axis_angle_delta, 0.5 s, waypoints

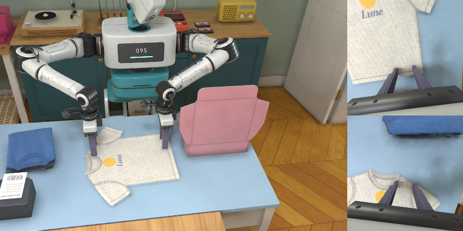R 458 -227 777, 0 0 -100, -100 -2 0, 51. L 452 64 777, 0 0 -100, -100 -2 0, 51. Base. Camera 1535 -118 1788, -77 15 -62, 16 99 4

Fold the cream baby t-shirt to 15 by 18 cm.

right position: 0.0 0.0 -0.8
left position: 0.0 0.0 -0.8; rotation: 0.00 -0.07 -1.00 0.2
base: 0.0 0.0 0.0
